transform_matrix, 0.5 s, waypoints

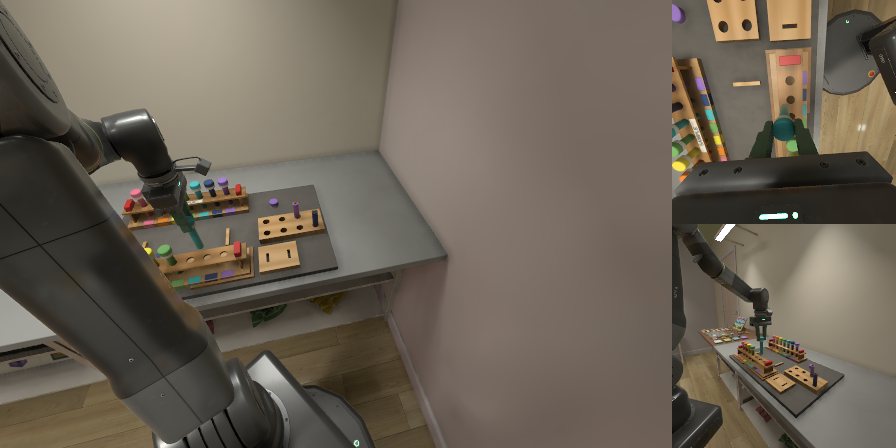R 458 -157 192, 0 -1 -100, -85 53 0, 28. Base. Camera -114 -60 654, 48 -51 -71, -73 -68 0
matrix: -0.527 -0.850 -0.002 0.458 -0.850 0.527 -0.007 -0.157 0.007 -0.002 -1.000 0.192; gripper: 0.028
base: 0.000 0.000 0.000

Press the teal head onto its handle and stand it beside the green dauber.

matrix: -0.526 -0.850 0.002 0.464 -0.850 0.526 -0.001 -0.120 0.000 -0.002 -1.000 0.182; gripper: 0.018
